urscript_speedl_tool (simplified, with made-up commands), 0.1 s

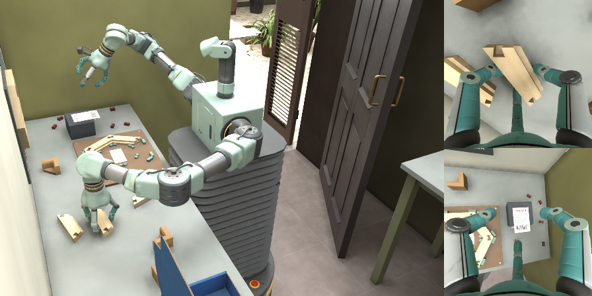R -528 733 1594, -59 81 -2, 5 6 100, 83, tips 0 -49 147, 43 25 146, -43 24 146. L -365 991 1031, 0 100 0, 84 0 54, 51, tips 0 36 146, 27 -18 146, -27 -17 145. Base. Camera 1013, 3 55 84, 100 -5 0

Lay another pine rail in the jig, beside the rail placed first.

right: speedl(in_tool([0.000, 0.000, 0.000, 0.00, 0.00, 0.00]), a=5)
right: rq_move(106)
right: set_thumb([0.000, 0.000, 0.000])
right: set_index([0.000, 0.000, 0.000])
right: set_middle([0.000, 0.000, 0.000])
left: speedl(in_tool([-0.004, 0.001, -0.060, 0.00, 0.00, 0.00]), a=5)
left: rq_move(194)
left: set_thumb([0.000, 0.000, 0.000])
left: set_index([0.000, 0.000, 0.000])
left: set_middle([0.000, 0.000, 0.000])
set_base([0.000, 0.000, 0.00])
